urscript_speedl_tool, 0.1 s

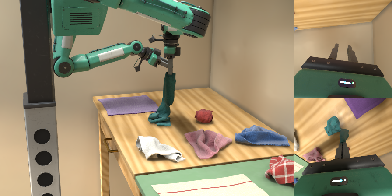R 108 478 1942, -1 100 -2, 17 2 98, 2. L 117 498 2159, 87 46 19, -9 -23 97, 30. Base. Camera 846, 0 30 95, 100 0 0

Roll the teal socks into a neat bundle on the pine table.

speedl(in_tool([0.001, -0.078, -0.073, 0.00, -0.15, 0.09]), a=5) # right
rq_move(248) # right
speedl(in_tool([0.002, 0.003, 0.001, 0.00, 0.00, 0.00]), a=5) # left
rq_move(184) # left
set_base([0.000, 0.000, 0.00])
